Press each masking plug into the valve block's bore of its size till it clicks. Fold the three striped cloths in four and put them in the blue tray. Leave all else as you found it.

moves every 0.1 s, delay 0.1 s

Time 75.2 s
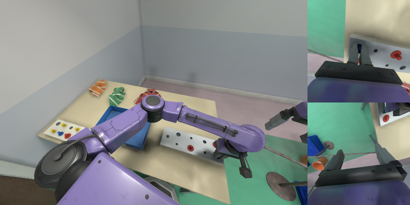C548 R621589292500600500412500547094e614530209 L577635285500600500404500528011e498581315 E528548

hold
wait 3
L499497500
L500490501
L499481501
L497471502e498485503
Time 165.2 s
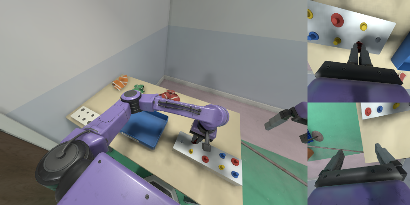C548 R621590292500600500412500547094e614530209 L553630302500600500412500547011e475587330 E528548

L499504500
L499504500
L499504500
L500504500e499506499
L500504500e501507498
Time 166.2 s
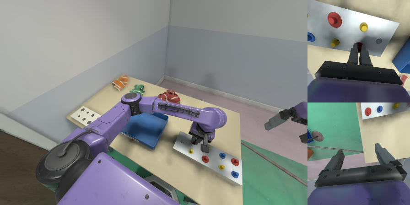C548 R621590292500600500412500547094e614530209 L553634302500600500412500547011e474590329 E528548

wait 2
L500501499
L500502499
L500504499
L500504499
L500504499
L500504499
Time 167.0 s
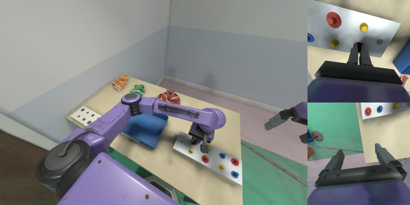C548 R621590292500600500412500547094e614530209 L553635302500600500412500547011e474590329 E528548

L500505499
L500506499
L500507499
L500509499
L500509498
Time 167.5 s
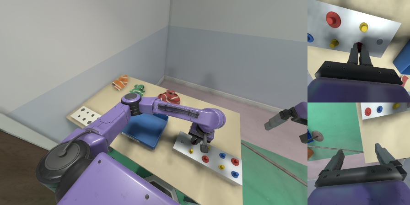C548 R621590292500600500412500547094e615531209 L553635303500600500412500547011e474591329 E528548

L500510498
L500511498
L500513498
L500514498
L500515498
L500516498
L501501501500500500500
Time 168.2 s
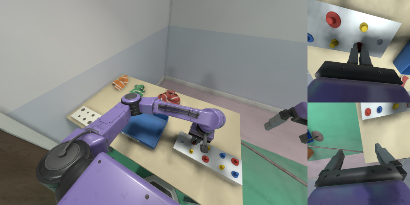C548 R621590292500600500412500547094e615531209 L554635303501600501412500547011e475591330 E528548

L501501499499500501500
hold
hold
hold
hold
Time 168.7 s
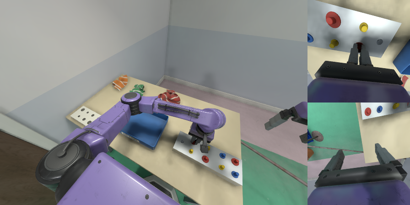C548 R621590292500600500412500547094e615530209 L553635303500600501412500547011e474589329 E528548

hold
L500500498
L500499498
hold
L500498498
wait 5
L500500499500500500500
hold
hold
hold
L500500499500500500515
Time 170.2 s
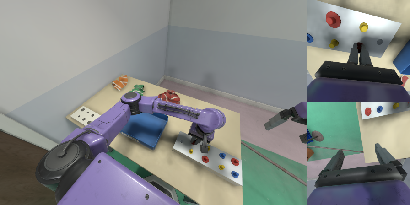C548 R621590292500600500412500547094e614530209 L553635302500600501412500547011e474589329 E528548

hold
L500499500
hold
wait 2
L500497500
L500490499499500500500
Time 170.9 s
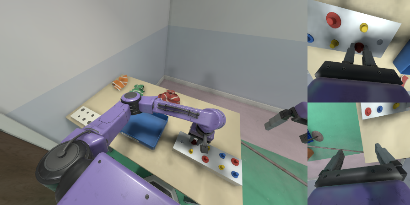C548 R621590292500600500412500547094e614530209 L553635302500600501412500547026e474589330 E528548

L499481500
L497471502e498482504
L491466507e492481506
L480465516e482479509
L470471525e468483512
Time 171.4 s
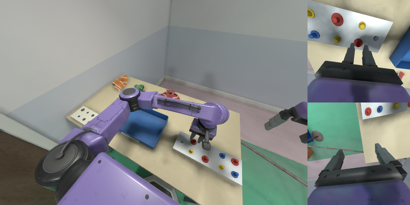C548 R621590292500600500412500547094e614530209 L552626303500600500412500547026e473583331 E528548

L460480531e459487512
L455490532e453495510
L452495532e450500507
L452498531e447502504
L452499531e449504500
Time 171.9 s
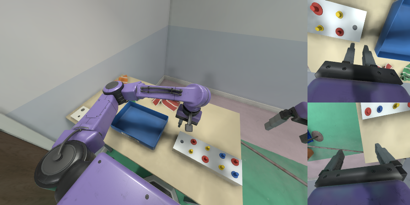C548 R621590292500600500412500547094e614530209 L535617316501600500412501547026e455579336 E528548

L451500531e448502497
L451500531e449503493
L450500530e449503490
L451500530e451502487
L450502529500500501497e454500485
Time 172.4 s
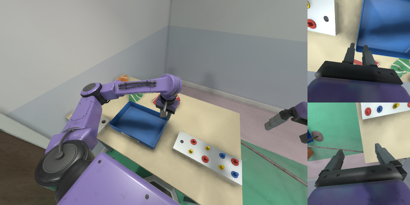C548 R621590292500600500412500547094e614531209 L513617330501600500412501547026e431581334 E528548

R500500500 L450500529e455499482
L450500529e457499480
L450500528e459497478
L449501525e461496476
L447500520e462494473
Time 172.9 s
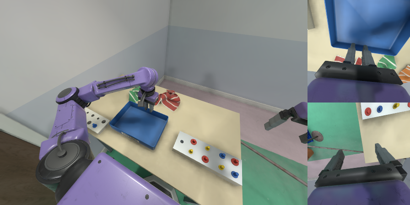C548 R621590292500600500412500547094e614531209 L491617343501600500412501547023e410580326 E528548

L445500513
L444500505
L444501498
L444501493
L444502490
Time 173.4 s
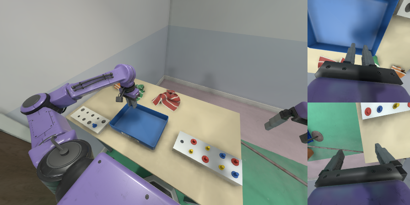C548 R621590292500600500412500547094e614530209 L466617348500600500412500547023e392575311 E528548

L445502487
L445503485
L446503483e481480444
L446504482
L447506481
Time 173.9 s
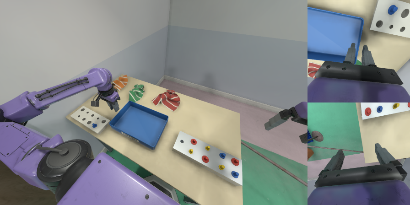C548 R621590292500600500412500547094e614530209 L440618343500600500412500547023e378566286 E528548

L449511480
L453519479
L458526479
L466528481
L473526484
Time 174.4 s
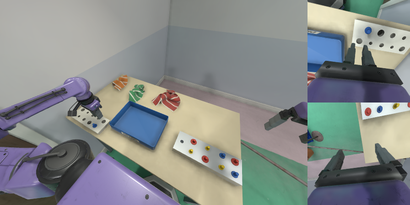C548 R621590292500600500412500547094e614531209 L418625334500600500412500547023e375564262 E528548

L481520488
L487514491
L493507495
hold
hold
